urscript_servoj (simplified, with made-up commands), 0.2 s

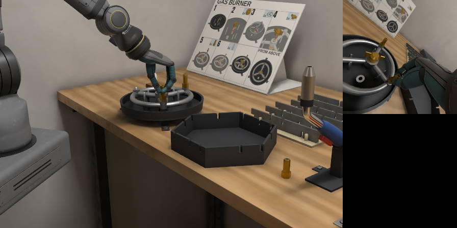R joints 114 -7 72 134 -5 9 21, 358 -263 946, 8 -2 -100, 57 -82 6, 1, tips 15 33 104, 18 52 106, 4 41 103. Torso joints 523. Base. Camera -659 -649 1255, 89 32 -33, 33 -94 -2
servoj([1.9922, -0.1287, 1.2586, 2.3339, -0.0895, 0.1538, 0.3730])
rq_move(251)
set_thumb([0.015, 0.033, 0.104])
set_index([0.018, 0.052, 0.106])
set_middle([0.004, 0.041, 0.103])
set_torso([0.523])
set_base([0.000, 0.000, 0.0000])

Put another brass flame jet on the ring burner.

servoj([2.1643, -0.3090, 1.4645, 2.3161, -0.0450, 0.2183, 0.6205])
rq_move(255)
set_thumb([0.018, 0.047, 0.099])
set_index([0.017, 0.035, 0.100])
set_base([0.000, 0.000, 0.0001])
